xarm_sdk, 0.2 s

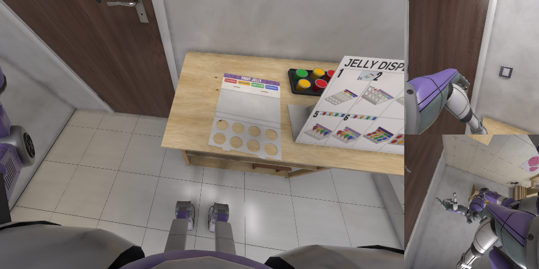R 378 9 550, 25 79 55, -29 61 -74, 72, tips 15 -12 123, 15 106 124, 6 43 75, -10 40 66. L 506 244 414, 57 -54 -63, -81 -49 -32, 72, tips 15 12 123, 16 -105 124, 6 -43 75, -10 -40 66. Base. Head 3 65. Camera 143 4 504, 43 3 -90, 6 -100 0
right.set_servo_cartesian([378.2, 9.0, 550.4, -53.0, 22.7, -1.3])
right.set_gripper_position(635)
right.move_thumb(15.1, -12.3, 123.0)
right.move_index(15.5, 105.6, 123.8)
right.move_middle(6.3, 43.3, 74.6)
right.move_ring(-10.0, 40.0, 66.0)
left.set_servo_cartesian([506.3, 244.1, 414.0, -153.1, -45.4, -78.9])
left.set_gripper_position(634)
left.move_thumb(15.1, 12.3, 123.0)
left.move_index(15.5, -105.5, 123.8)
left.move_middle(6.3, -43.2, 74.7)
left.move_ring(-10.0, -40.2, 65.9)
base.move(0.0, 0.0, 0.0)
head.move(3.5, 64.6)

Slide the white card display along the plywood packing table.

right.set_servo_cartesian([402.0, -8.9, 571.0, -19.7, 50.5, 24.1])
right.set_gripper_position(631)
right.move_thumb(14.9, -12.0, 123.1)
right.move_index(15.4, 105.6, 124.0)
right.move_ring(-10.0, 40.0, 65.9)
left.set_servo_cartesian([506.4, 244.1, 414.2, -153.1, -45.4, -78.9])
left.set_gripper_position(630)
left.move_thumb(15.0, 12.0, 123.1)
left.move_index(15.4, -105.6, 124.0)
left.move_middle(6.3, -43.2, 74.5)
left.move_ring(-10.0, -40.2, 65.8)
